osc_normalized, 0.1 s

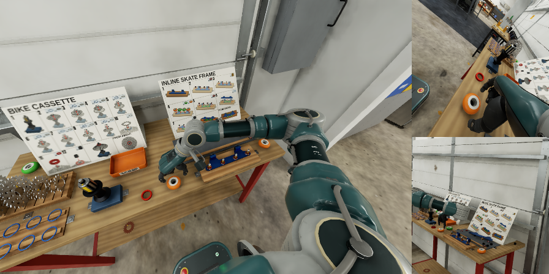R 403 -13 57, 0 0 -100, 2 100 0, 47, tips 15 5 124, 15 89 125, 6 44 74, -10 40 66, -22 39 60. Base. Head -23 48. Camera 127 -33 568, 62 -26 -74, -39 -92 0

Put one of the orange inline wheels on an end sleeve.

[-0.005, 0.013, -0.013, -0.004, 0.007, -0.012, 0.02, 0.000, 0.000, 0.000, 0.000, 0.000, 0.000, 0.000, 0.000, 0.000, 0.000, 0.000, 0.000, 0.000, 0.000, 0.000, 0.000, 0.000, 0.000, 0.000, 0.000]
